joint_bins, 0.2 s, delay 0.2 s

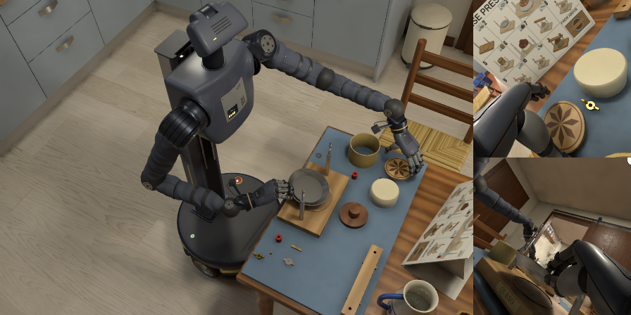R joints -28 12 -7 118 111 -39 -102, 370 -52 864, 56 66 -50, 32 38 87, 0, tips 16 43 123, 22 54 125, 3 53 125, -12 54 121, -28 52 110. L joints 38 34 -26 75 50 -64 -8, 649 292 832, -2 -5 -100, -94 34 0, 96, tips 15 18 120, 21 -111 121, 4 -112 122, -13 -113 119, -28 -110 98. Torso joints 694. Base. Camera 842 -858 2295, -40 46 -79, 81 57 -8

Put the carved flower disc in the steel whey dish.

131 128 127 124 132 127 124 1 128 128 128 128 128 128 128 128 128 128 128 128 128 128 128 128 128 128 127 128 129 127 255 128 128 128 128 128 128 128 128 128 128 128 128 128 128 128 129 128 128 128
